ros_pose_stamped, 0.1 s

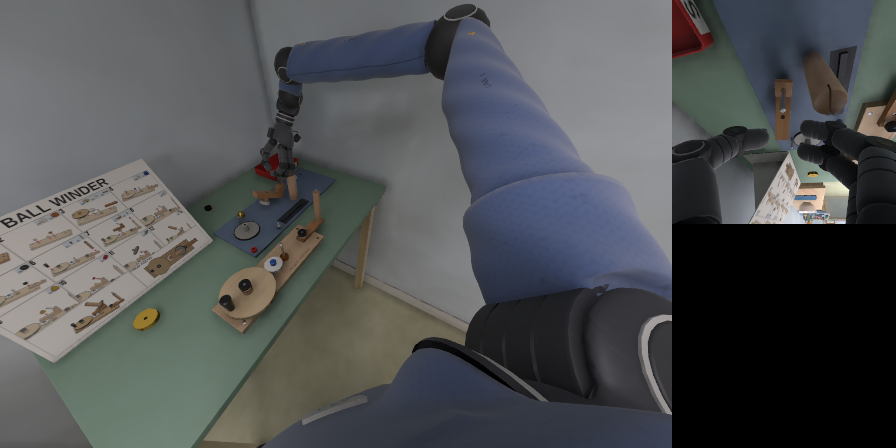R 878 -157 127, -15 45 -88, -95 -30 1, 34, tips 0 -29 159, 15 28 160, -15 27 160. Base. Camera 131 -43 577, 63 -32 -71, -45 -89 0
pose: {position: {x: 0.8778, y: -0.1569, z: 0.1273}, orientation: {x: -0.781, y: 0.574, z: 0.201, w: 0.142}}
gripper: {position: 0.0339}
thumb: {thumb_x: 0.0000, thumb_y: -0.0289, thumb_z: 0.1587}
index: {index_x: 0.0152, index_y: 0.0278, index_z: 0.1599}
middle: {middle_x: -0.0152, middle_y: 0.0272, middle_z: 0.1597}
base: {forward: 0.0000, left: 0.0000, turn_left: 0.000}

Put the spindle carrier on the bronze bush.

pose: {position: {x: 0.8753, y: -0.1493, z: 0.1100}, orientation: {x: -0.780, y: 0.575, z: 0.199, w: 0.146}}
thumb: {thumb_x: 0.0000, thumb_y: -0.0291, thumb_z: 0.1588}
index: {index_x: 0.0152, index_y: 0.0279, index_z: 0.1598}
middle: {middle_x: -0.0152, middle_y: 0.0273, middle_z: 0.1597}
